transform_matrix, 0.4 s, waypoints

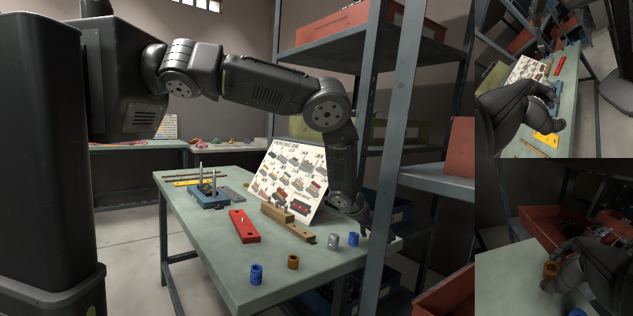R 369 -700 21, 46 -10 -88, -22 -98 0, 39, tips 13 13 105, 20 65 105, 5 65 105, -8 34 56, -18 33 50. L 421 259 312, 3 -1 -100, 8 100 -1, 28, tips 13 -19 104, 21 -59 106, 5 -60 106, -8 -34 56, -18 -33 50. Base. Camera -387 -474 372, 94 29 -18, 30 -95 4
right matrix: 0.859 -0.219 0.462 0.369 -0.193 -0.976 -0.103 -0.700 0.474 -0.001 -0.881 0.021; gripper: 0.039; thumb: 0.013 0.013 0.105; index: 0.020 0.065 0.105; middle: 0.005 0.065 0.105; ring: -0.008 0.034 0.056; little: -0.018 0.033 0.050
left matrix: -0.996 0.080 0.026 0.421 0.080 0.997 -0.009 0.259 -0.026 -0.007 -1.000 0.312; gripper: 0.028; thumb: 0.013 -0.019 0.104; index: 0.021 -0.059 0.106; middle: 0.005 -0.060 0.106; ring: -0.008 -0.034 0.056; little: -0.018 -0.033 0.050
base: 0.000 0.000 0.000

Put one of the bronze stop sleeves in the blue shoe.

right matrix: 0.859 -0.219 0.462 0.369 -0.193 -0.976 -0.103 -0.700 0.474 0.000 -0.881 0.021; gripper: 0.024; thumb: 0.013 0.022 0.104; index: 0.020 0.057 0.105; middle: 0.005 0.058 0.105; ring: -0.008 0.033 0.055
left matrix: -0.996 0.081 0.025 0.422 0.080 0.997 -0.010 0.259 -0.026 -0.008 -1.000 0.311; thumb: 0.012 -0.019 0.104; ring: -0.008 -0.034 0.055; little: -0.017 -0.033 0.049
